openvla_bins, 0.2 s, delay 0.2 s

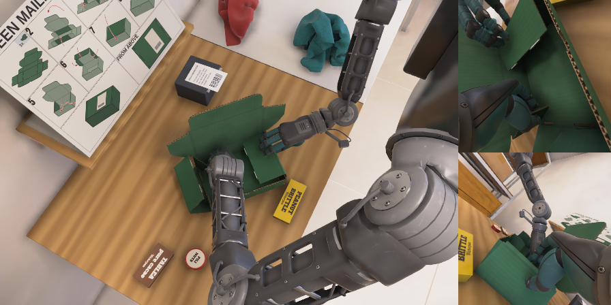R 122 -5 1167, -60 43 67, -72 8 -69, 37, tips 15 22 124, 21 73 125, 4 76 124, -13 73 121. L -59 50 1195, -60 25 76, -54 56 -62, 0, tips 14 -38 123, 23 -53 125, 5 -51 125, -10 -43 56. Base. Camera 1138, -4 -42 -91

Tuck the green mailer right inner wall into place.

126 130 132 135 153 119 74 128 128 128 128 126 128 128 126 128 128 126 128 128 128 128 128 128 128 0 128 128 128 128 128 128 128 128 128 128 128 128 128 128 128
